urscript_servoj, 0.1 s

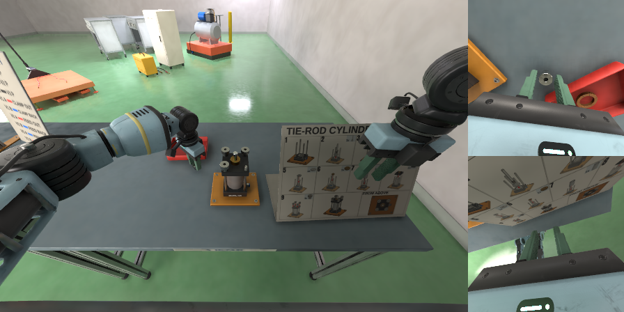R joints 124 65 -80 120 101 -103 -119, 417 -309 220, 1 1 -100, -9 -100 -1, 30. L joints 107 22 -91 65 84 -83 0, 619 162 26, 0 0 -100, 69 73 0, 36. Torso joints 414. Base. Head 0 45. Camera 191 0 503, 71 0 -71, 0 -100 0
servoj([2.1576, 1.1382, -1.3978, 2.0916, 1.7691, -1.7896, -2.0725]) # right
rq_move(185) # right
servoj([1.8694, 0.3814, -1.5882, 1.1305, 1.4724, -1.4478, -0.0007]) # left
rq_move(172) # left
set_torso([0.414])
set_base([0.000, 0.000, 0.0000])
set_head([0.0045, 0.7860])

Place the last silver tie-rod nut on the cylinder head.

servoj([1.8698, 0.3817, -1.5879, 1.1315, 1.4722, -1.4475, 0.0002]) # left
rq_move(214) # left
set_base([0.000, 0.000, -0.0001])
